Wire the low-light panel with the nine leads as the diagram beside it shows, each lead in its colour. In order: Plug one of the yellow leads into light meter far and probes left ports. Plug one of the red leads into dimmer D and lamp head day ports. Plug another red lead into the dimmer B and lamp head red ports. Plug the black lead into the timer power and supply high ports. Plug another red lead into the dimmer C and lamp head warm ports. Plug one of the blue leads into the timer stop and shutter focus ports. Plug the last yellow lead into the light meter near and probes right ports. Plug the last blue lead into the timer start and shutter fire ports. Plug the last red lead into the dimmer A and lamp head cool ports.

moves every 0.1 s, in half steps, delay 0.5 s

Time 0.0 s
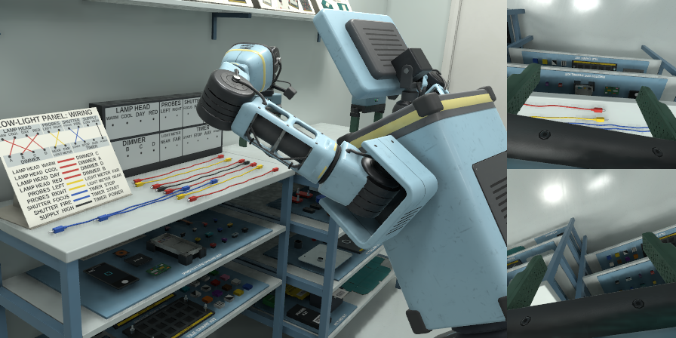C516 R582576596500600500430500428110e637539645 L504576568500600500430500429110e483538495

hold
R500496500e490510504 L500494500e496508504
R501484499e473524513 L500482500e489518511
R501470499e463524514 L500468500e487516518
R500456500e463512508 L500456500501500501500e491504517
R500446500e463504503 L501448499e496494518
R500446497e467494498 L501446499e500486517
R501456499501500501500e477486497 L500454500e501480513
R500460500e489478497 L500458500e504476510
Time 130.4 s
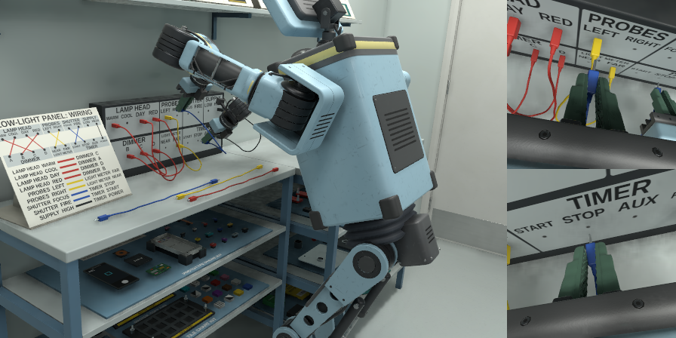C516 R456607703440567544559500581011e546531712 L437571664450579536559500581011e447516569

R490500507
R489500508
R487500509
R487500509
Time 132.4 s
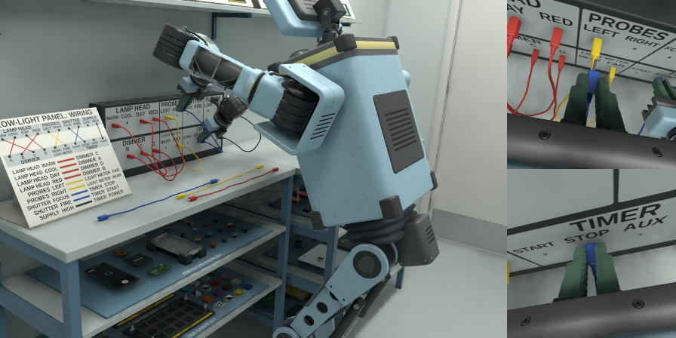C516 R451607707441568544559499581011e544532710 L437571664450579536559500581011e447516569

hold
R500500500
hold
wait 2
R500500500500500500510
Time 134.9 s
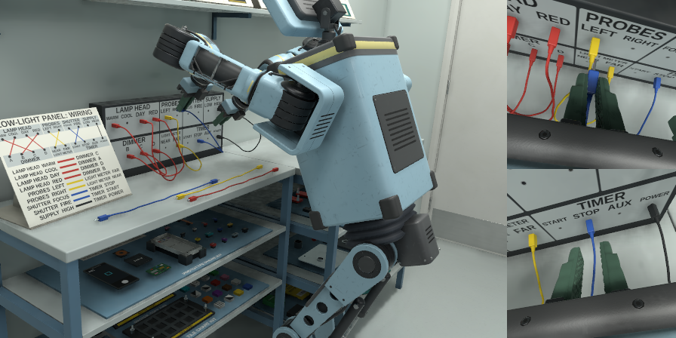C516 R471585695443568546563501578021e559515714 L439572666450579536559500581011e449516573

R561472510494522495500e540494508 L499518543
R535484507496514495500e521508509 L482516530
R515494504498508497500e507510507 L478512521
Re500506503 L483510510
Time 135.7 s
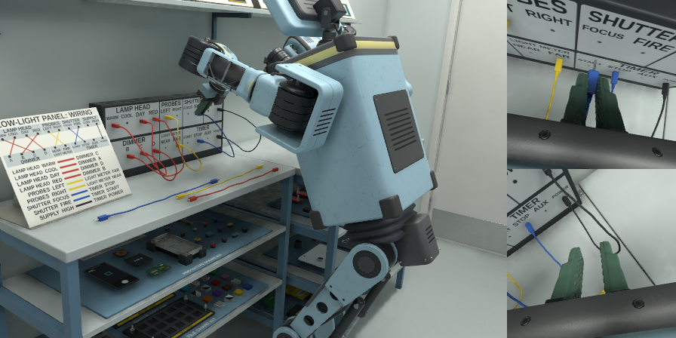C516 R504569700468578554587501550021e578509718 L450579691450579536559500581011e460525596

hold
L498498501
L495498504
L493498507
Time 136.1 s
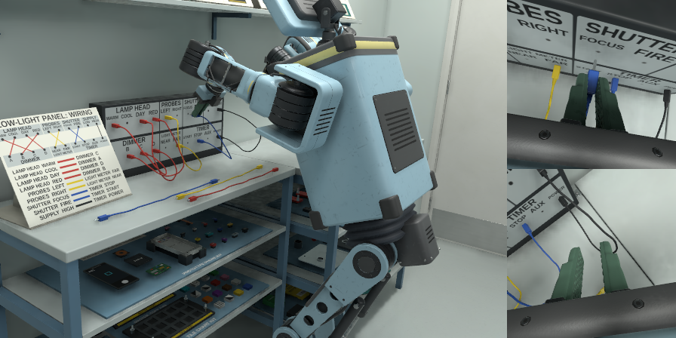C516 R504569700469578555587501549021e578509718 L448580692450579536559500581011e460525597

L493500507
L493500507
L490500507
L490500507
L490500507
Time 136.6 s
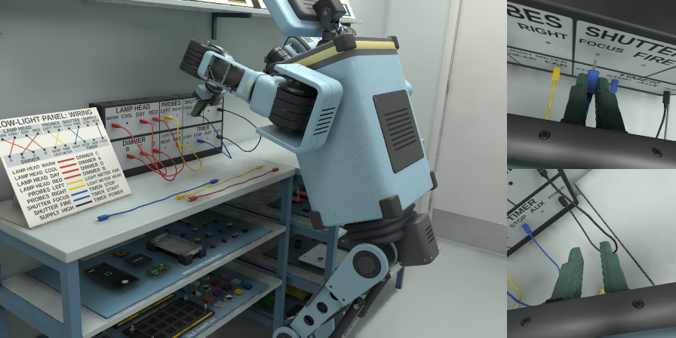C516 R504569700469578555587501549021e578509718 L447580693450579536559500581011e460526597

L489500508
L485500511
L485500511
L483500510
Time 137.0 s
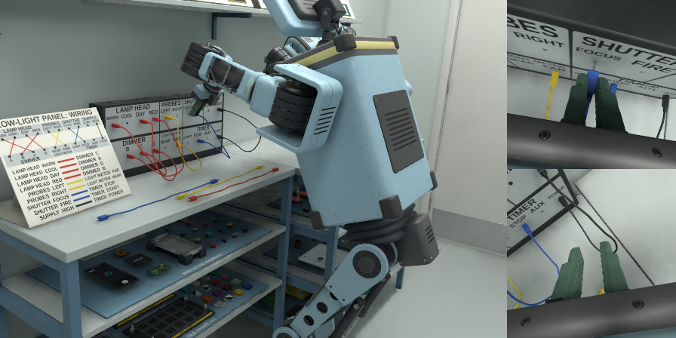C516 R504569700469578555587501549021e578509718 L445580694451579536559500581011e461527598

L481500511
L478500514
L481500514
L476500518
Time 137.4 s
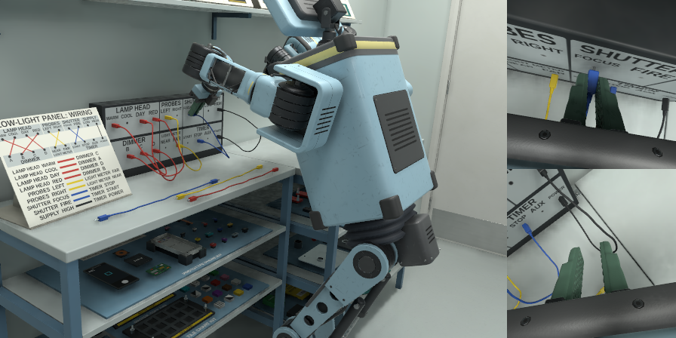C516 R504569700469578555587501549021e578509718 L444580695451580535558500581011e462527599

L472500520
L495502504501500502500
hold
hold
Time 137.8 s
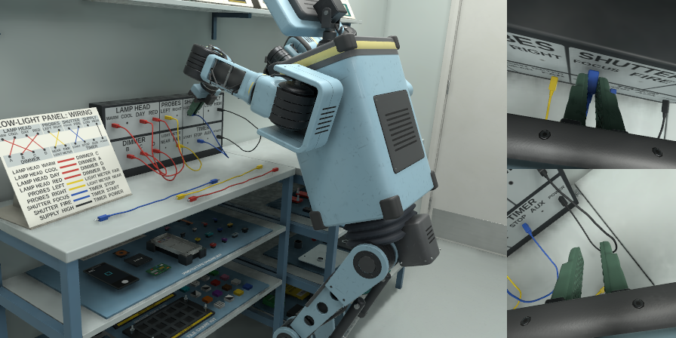C516 R504568700469578555587501549021e578509718 L443580695452580535559500581011e462528600

hold
hold
hold
L495500504505500504500
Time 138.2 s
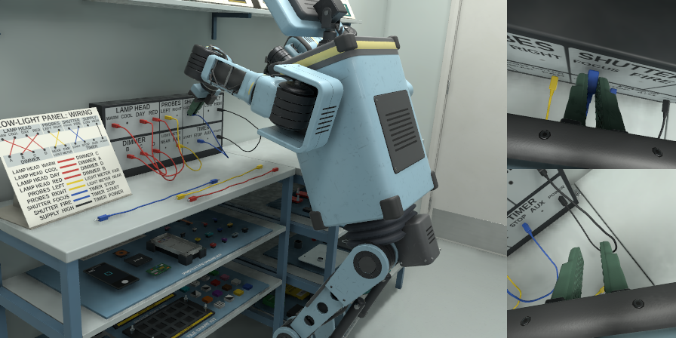C516 R504569700469578555587501549021e578509718 L443580695451580534558501581011e462528600

L497500502
hold
hold
hold
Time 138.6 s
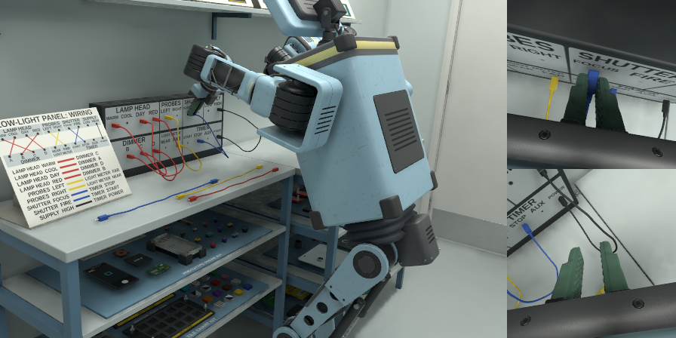C516 R504569700469578555587501549021e578509718 L443580695451580534558501581011e462528600

L500500500500500500500
hold
hold
hold
L500500500500500500510
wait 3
L502496499
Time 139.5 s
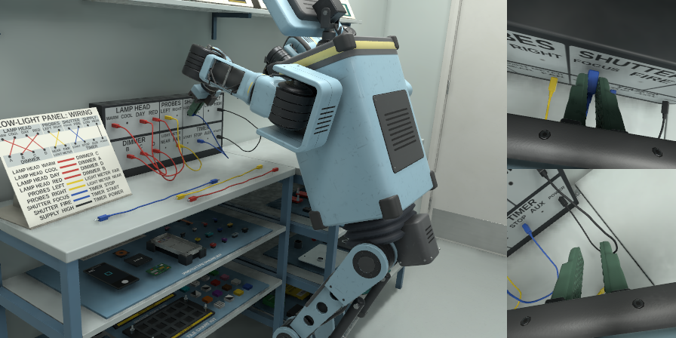C516 R504569700469578555587501549021e578509718 L443580695450579536558500581011e462528599

L506488495
L512478489
L519466479
L524464468501494502515
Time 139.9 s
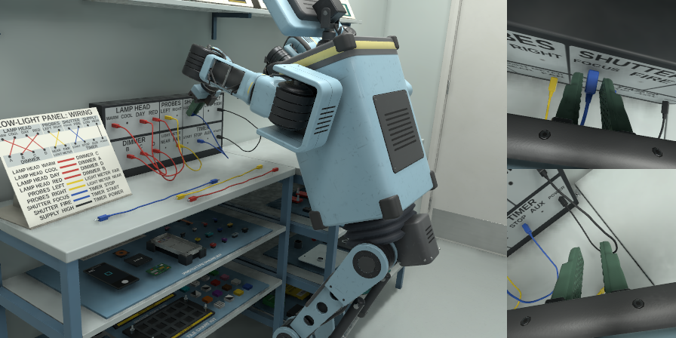C516 R504569700469578555587501549021e578509718 L443580695450579536558500581021e462528599

L519478454500486503500
L511498437500478503500
L502516424500468503500e486484473
L496528414498462504500e488486477
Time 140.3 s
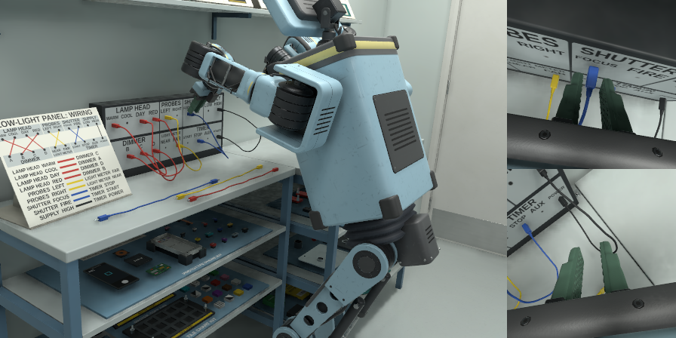C516 R504569700469578555587501549021e578509718 L446575693450579536558500581021e461525597

L495532412498462504500
R502502496500502500500 L497530411498462504500
R507510490500508500500 L497532411498460504500
R515516479500516500515 L497532411499462506500
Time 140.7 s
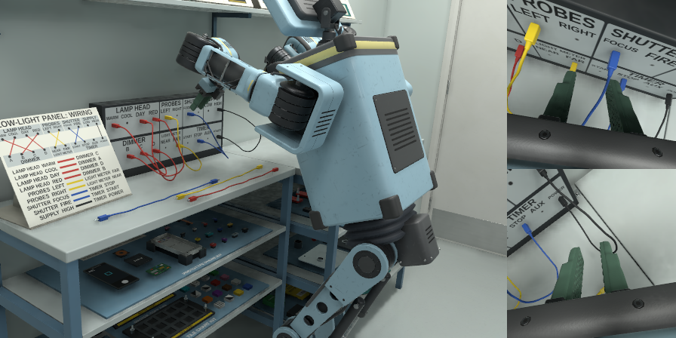C516 R504569700469578554587501549021e578509718 L449574680443578528544501590036e458520591

R524526465500524500500 L497534411496462505500e489504485
R530534453499532498500 L497532411498460504500
R534540448497536500500 L500532411498460504500
R536540447497538500500 L500532411498462504500e488506484
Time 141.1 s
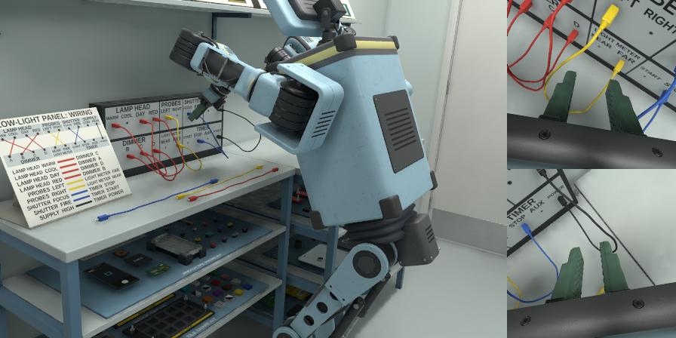C516 R505570699470578555589501546021e577509718 L448580660435576509517502599036e454519586

R537542446499538498500 L501532410498462504500e495490486
R536542447499538498500 L501530410499462506500e493494483
R531544450497538500500e438514466 L501532410499462506500e488508479
R522546462497536500500e446504460 L501532413498462504500e494498482
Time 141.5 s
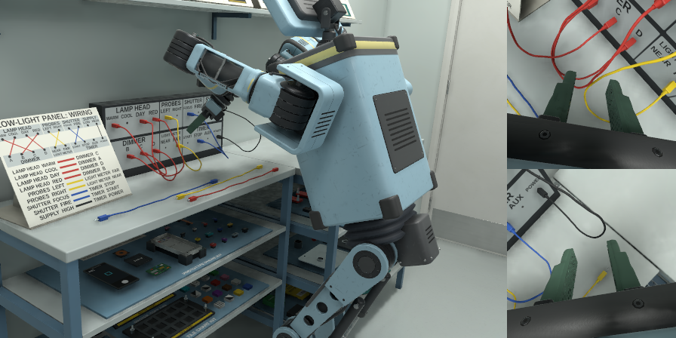C516 R510576692482578560596501529036e569508715 L447586643432573492491503600036e452520583

R504550482500534500500e454506467 L501526413498460504500e496492481
R488556501500532500500e463524483 L505528415499460506500e486506478
R475564516498532501500 L504534418498462504500e480522473
R468566524500530500500 L501540430498464504500e481528477
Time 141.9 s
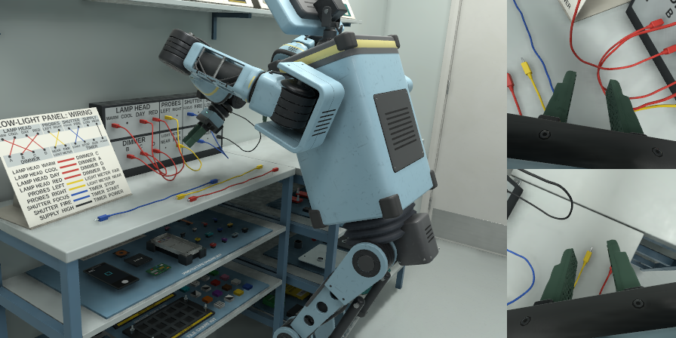C516 R519586679502579561600500496036e550510706 L448594621435570470460502592036e449520577

R464566526500528500500 L502550452500464503500
R468564524498528501500e480562507 L503558470500468500500e492526499
R471554521498526501500e486554505 L499550488500476500500e494542509
R479546518500520500500 L500542497498482501500e494544509
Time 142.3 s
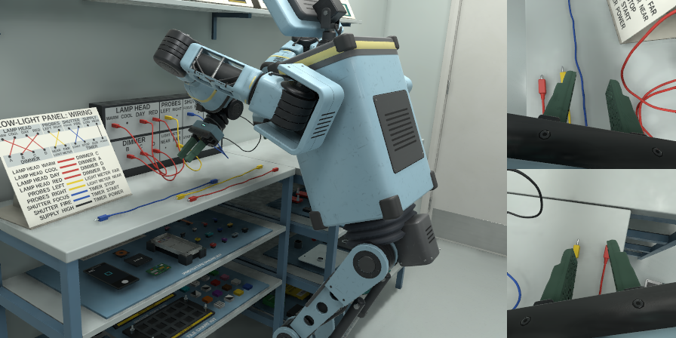C516 R517598678518579559596500471036e541516702 L448601601444568452435501576036e446522572

R487532509500510500500 L502528499499490498500
R491506504500504503500 L500504503
R498504501500502500500
hold
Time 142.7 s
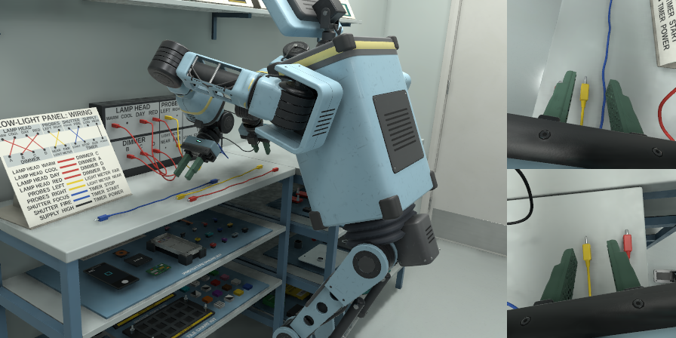C516 R510611683530579553587500451036e536528702 L448612594456567440419500558036e444529571

hold
hold
R504508502500500500487 L499506498500500500486
R506516505 L498516497
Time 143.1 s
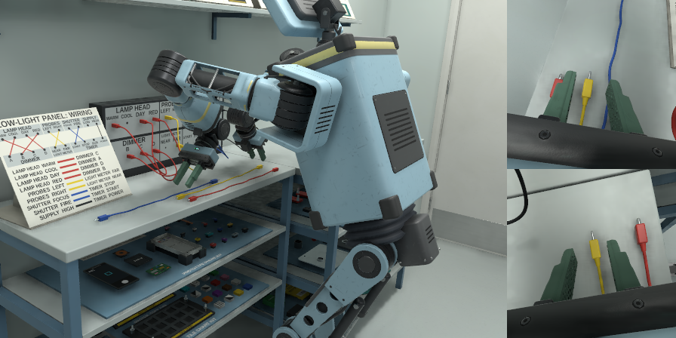C516 R508616685534579552584500446036e535532702 L448616594460567437416500555036e443533572

R506524505 L496526495501500502500
R505528506500500503500 L496530495
R504530505 L498528497
R501524502500500500500 L500522500
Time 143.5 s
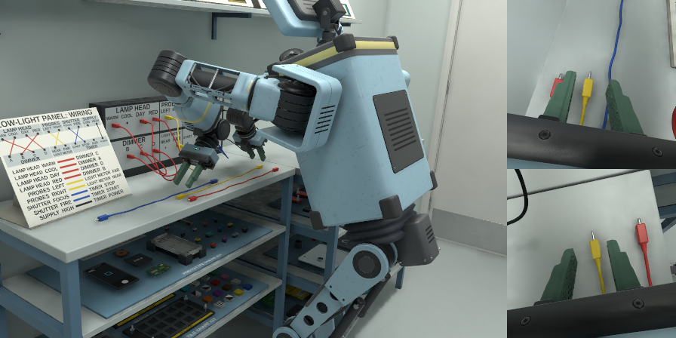C516 R508617685534579552584500446036e535532702 L448616594459567438416500555035e443533572

R500514500 L500516500
R500508500 L500508500
hold
hold
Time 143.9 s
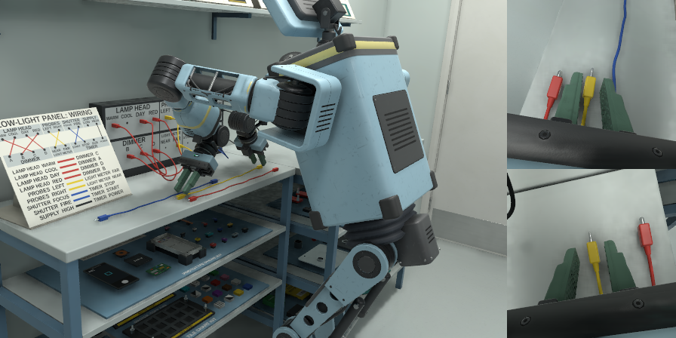C516 R509622686533579551584500446023e535536703 L448622593459567438416500555022e443537573

R500502500500500500477 L500500500500500500478
hold
hold
hold
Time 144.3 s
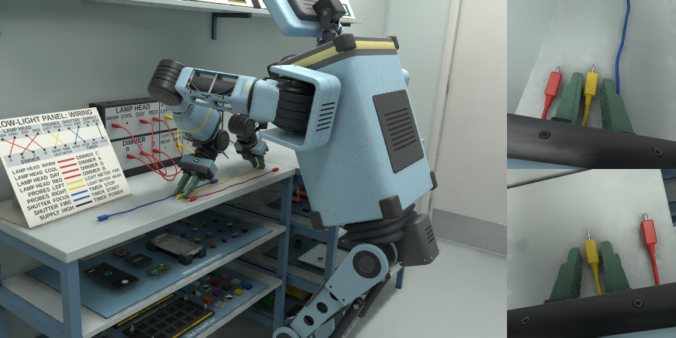C516 R509624686533579552584500445023e534537703 L448624593459567438416500555022e443539573

hold
hold
R498496501 L500494503
R497488500 L500486503
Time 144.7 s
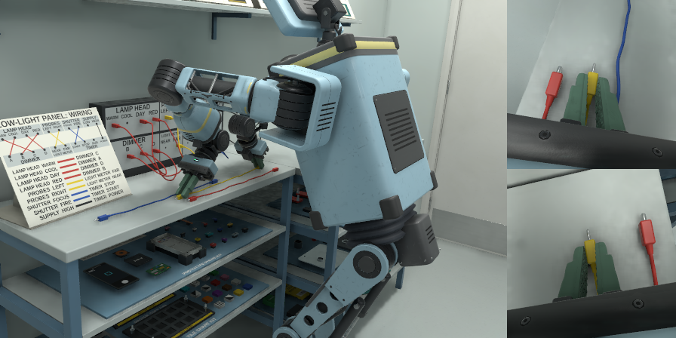C516 R509624686534579552584500445011e534537703 L448624593459567438416500555011e443539573

R498474497500494500500 L502474506500506500500
R496462495500488500500 L503466510500512500500
R495456496500482500500 L502464516500522500500e509468509
R493458497500474500500 L501466522500530500500
R492458499500470500500e512456499 L502466526499536498500
R490456497500468500500 L502466526499538498500
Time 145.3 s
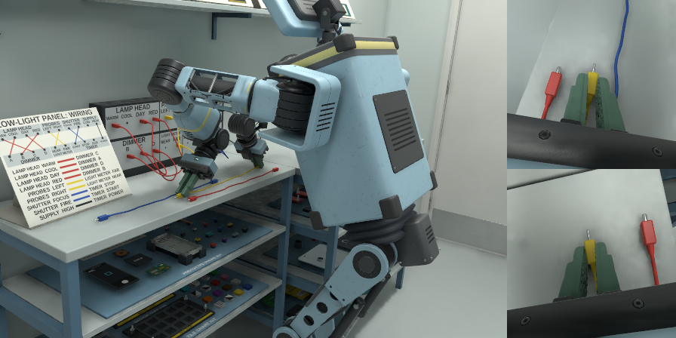C516 R509623686533579552584500446011e535536703 L448622594459567438417500555011e443537573

R491456494500468500500 L502466526500538500500
R492458496500468500500 L504468526500538500500
R490454497500468500500 L504464529500538500500
R490456497502468499500 L504466532500536500500
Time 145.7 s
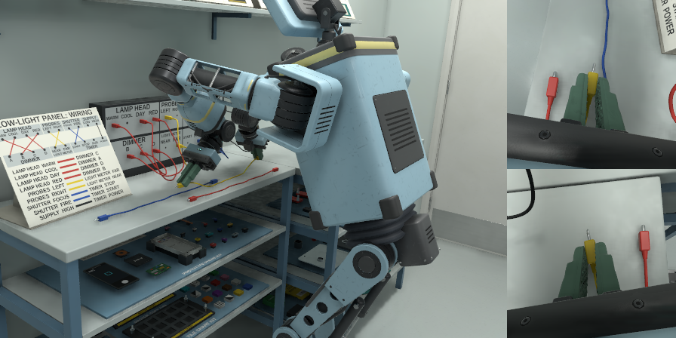C516 R508613685524579556592500461011e537527703 L448614598448567447429500570011e445529574

R484454499502466499500 L504468539498536501500
R478450501500466500500 L505468548496538501500
R472446506500466500500 L509468563491536501500
R465444510500466500500 L511470573488536501500
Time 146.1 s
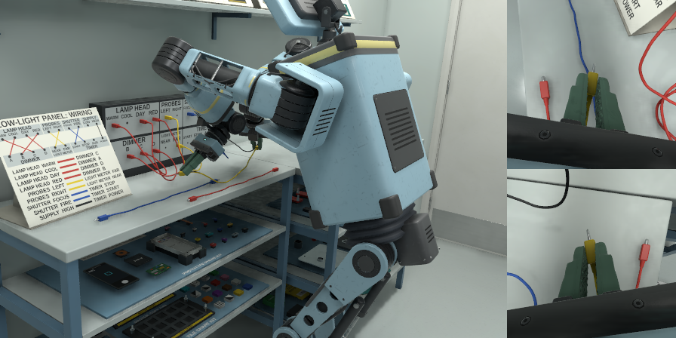C516 R506603684509579560599501485011e541519703 L449606604435567465452500588011e447522574

R462444513500464500500 L510472579488536501500e529476533
R461444511500464500500e539470509 L510472579488536501500
R463442510500464500500e537474507 L512470581488536501500
R460440509501464502500e539476509 L512468581488536501500
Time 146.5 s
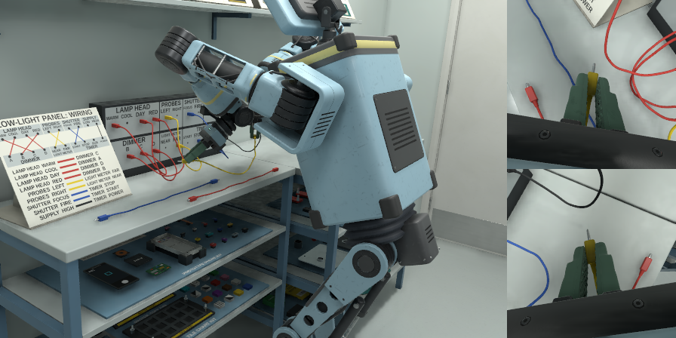C516 R502593684493579561599500511011e547512705 L450599613427566483479503598011e450516577

R461444508500464500500 L512474581488536501500
R463442510500464500500 L510472579488536501500
R463446510500466500500 L508478576488534501500
R461452511501470502500 L502486570491532501500
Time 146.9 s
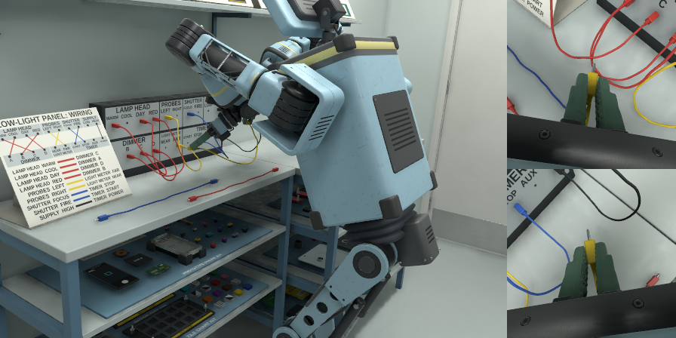C516 R493580687477579557593500538011e555506707 L453593631424564497506512599011e456511584

R461464514501476502500 L482504557494526502500
R460478517500482500500 L465524543497518500500
R459488518500486500500 L452542532499512498500
R459492518500490500500 L446550527500510500500e486534505
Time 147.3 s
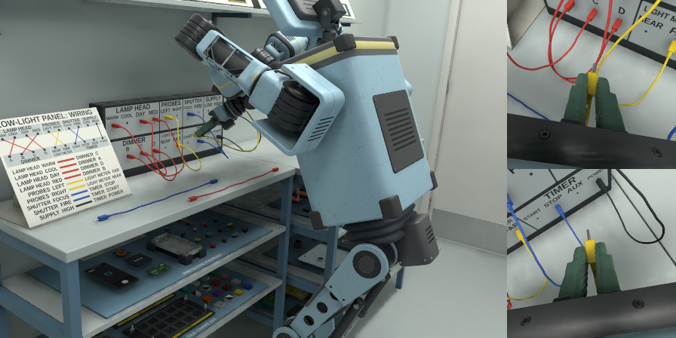C516 R485568688462579548579500562011e563503709 L455587648424564511532522592011e461509588

R461494518500490500500e488504497 L442552525501510502500
R463494520500490500500e488504497 L443550524501510502500
R463494517501492502500e486506498 L446548522500508500500e479546498
R465498516501494502500e486510498 L451546521500508500500e476560490
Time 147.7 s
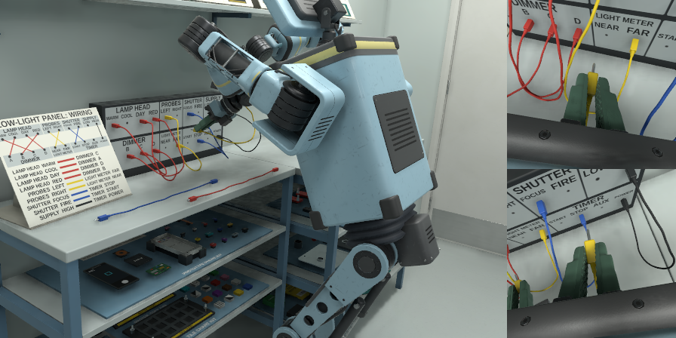C516 R476561692455579541567500574011e563505711 L450589660427565521547526584011e459514590

R474496512500494500500e489506498 L462534515502506499500e479546491
R485498506 L476522508
R492496503 L491508504
hold
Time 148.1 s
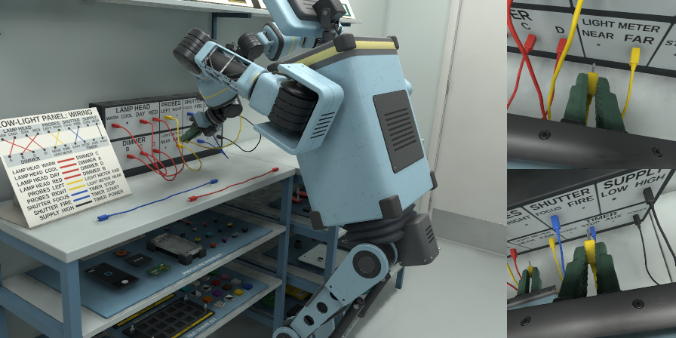C516 R467559696452579537562500579011e560506710 L438600666428564527553527580011e456523591

L500500500
hold
hold
hold
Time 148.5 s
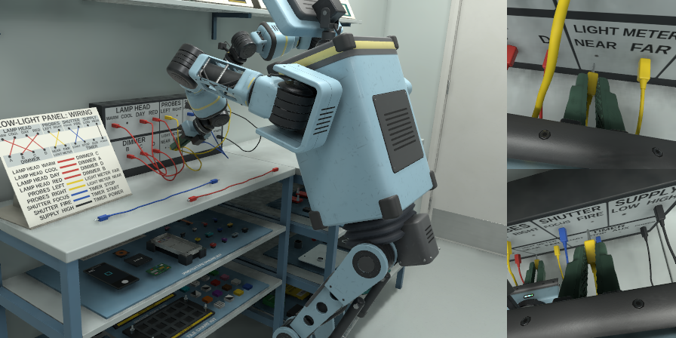C516 R462559698451579536559500581011e558507710 L431607669429565529556526579011e453530590

L497500502
L494500505
L495500506
L493500507
L490500507
L490500507
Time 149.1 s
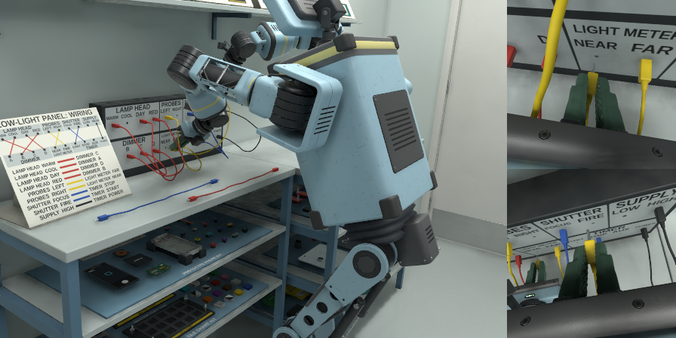C516 R462559698451579536559500581011e558507710 L430607669429565529556526579011e453530590

L492500506
L489500505
L488500507
L486500508
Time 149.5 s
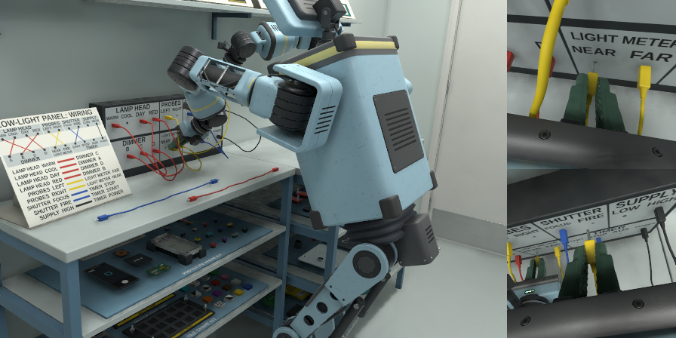C516 R462559698451579536559500581011e558507710 L429607671429565529556526579011e454530590

L487498509
L484500512e497514500
L479500512e493522497
L478500514e494518495
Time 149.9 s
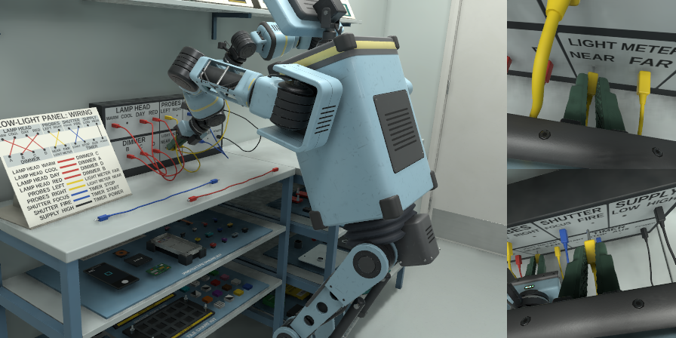C516 R462559698451579536559500581011e558507710 L427607672430565529556526579011e454531591

L479500512e497512500
L476500515
L497504502500500500500
L497502502501502502500
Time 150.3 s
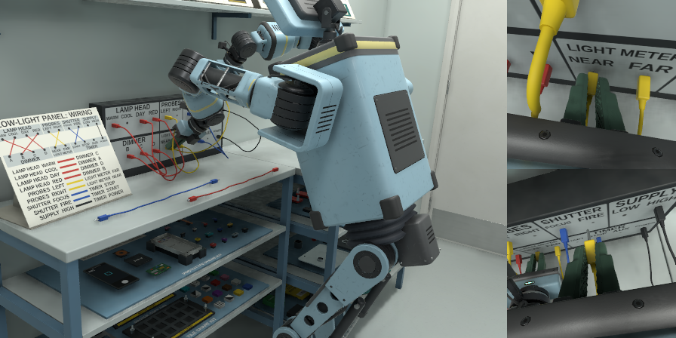C516 R462558698451579536559500581011e558507710 L426607673430565528556526579011e453534591

hold
hold
hold
hold
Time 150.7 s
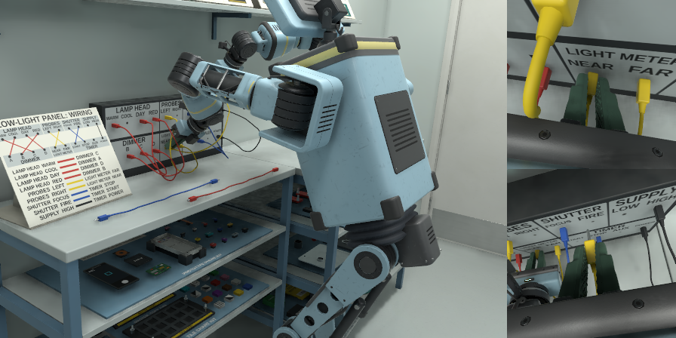C516 R462558698450579536559500581011e558507710 L426607673430566528556526579011e453535590

L495500504
L497500502501500502500
L498500501
hold
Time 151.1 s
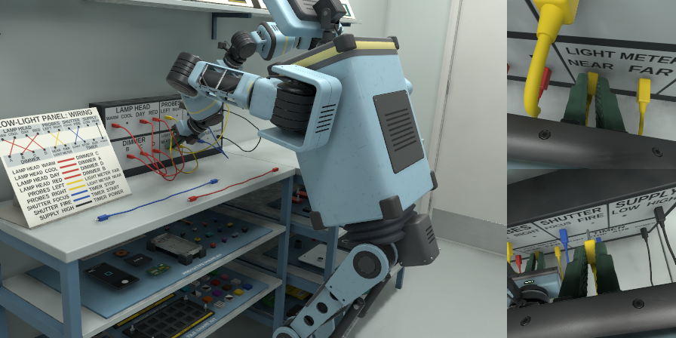C516 R462559698451579536559500581011e558507710 L426607673430565529556526578011e453534590

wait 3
L498500501500502500510
hold
L500500500
hold
L502498499
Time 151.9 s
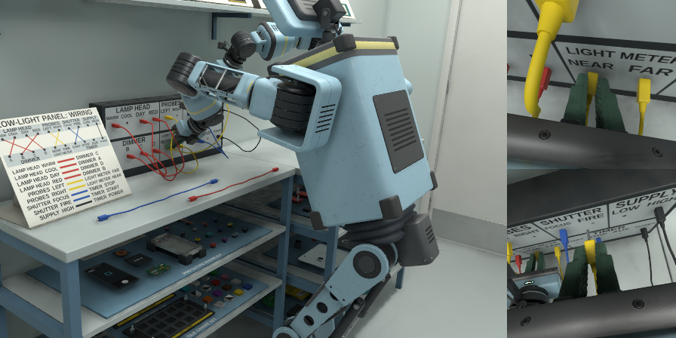C516 R462559698451579536559500581011e558507710 L426607673430565529556526579011e452534590

L508492497
L520484493
L531472488
L541462482
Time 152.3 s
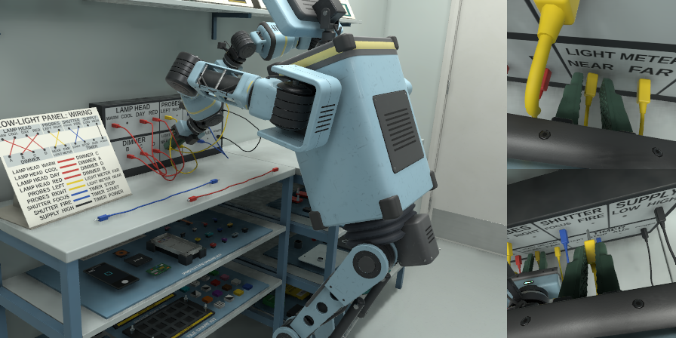C516 R462559698451579536559500581011e558507710 L426607673430565529557526578021e452534590

L547456480
L549454479500498500500
L549454479e508456494
R498502497 L544454475500498500500
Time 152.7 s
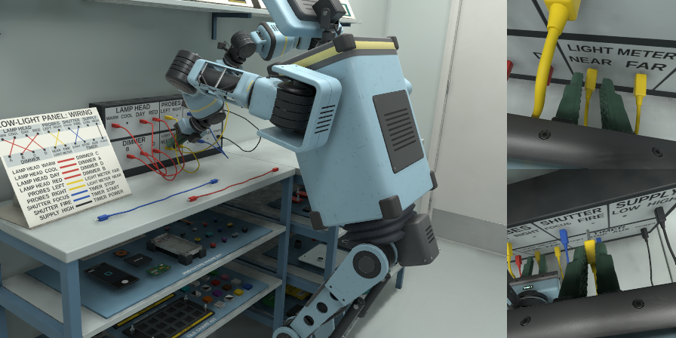C516 R462559698451579536559500581011e558507710 L430603671430565530557526578021e452531588

R492508486 L527456463503494498500
R483520473 L507456445506486495500
R468536452 L483460426510480493500
R456548436e439508463 L465460414511476492500
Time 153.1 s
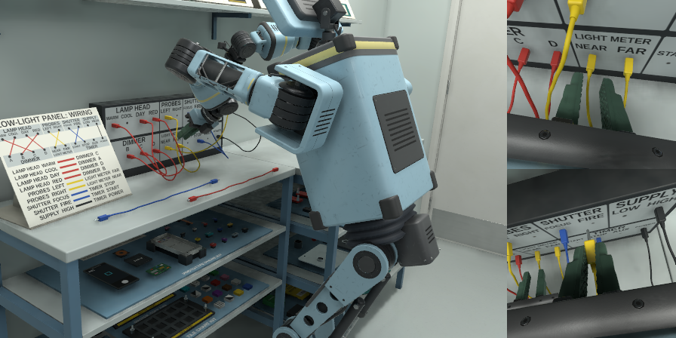C516 R462559698451579536559500581011e558507710 L441593667429565529556526578021e453523586

R451554429501500502500 L457462407513474491500
R452552431 L456460406513474491500
R455550449 L459462406513474491500
R459538471 L461460412513474491500e491486405
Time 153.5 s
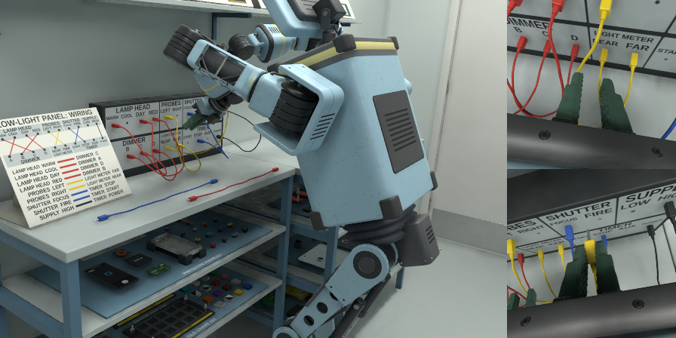C516 R458563692451579536559500581011e552509707 L443583655429565526550520584021e451515577

R464528494 L466468423511478492500
R468520511 L473474438508482494500
R477514516 L483484463505488496500
R485508513 L493492483
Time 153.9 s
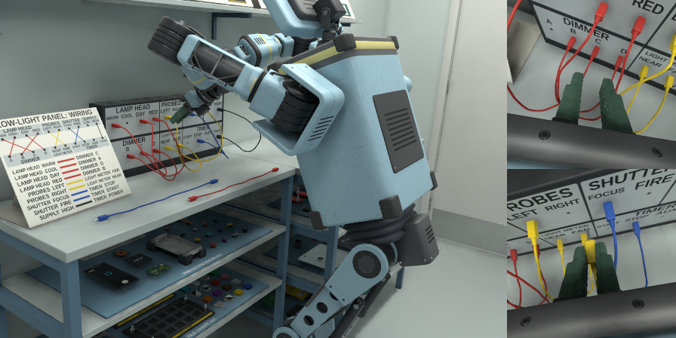C516 R447575678450579537559500581011e538513697 L433574634429568519533508594021e445512556

L498498494
R498500501 L499500498
hold
hold
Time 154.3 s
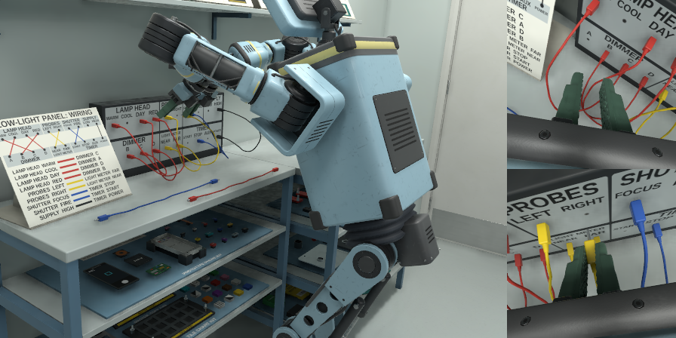C516 R440580679450579536559500581011e533518695 L427569621430570515520500598021e445511541

hold
hold
R498500504
R495500506
